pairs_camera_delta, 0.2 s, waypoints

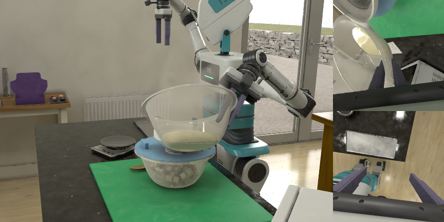R -20 -356 2078, -1 97 24, -32 -23 92, 128. L 168 28 1175, -45 75 -48, 84 54 5, 19. Base. Camera 590, 1 -97 -24

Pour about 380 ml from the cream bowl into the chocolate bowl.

R: position x=+0 y=+0 z=+1 rotation rx=-0.1 ry=+0.0 rz=+0.0 | L: position x=-2 y=-15 z=+12 rotation rx=-4.0 ry=+0.3 rz=+0.6 grip=-19 | base forward=+0 left=+0 turn_left=+0.0
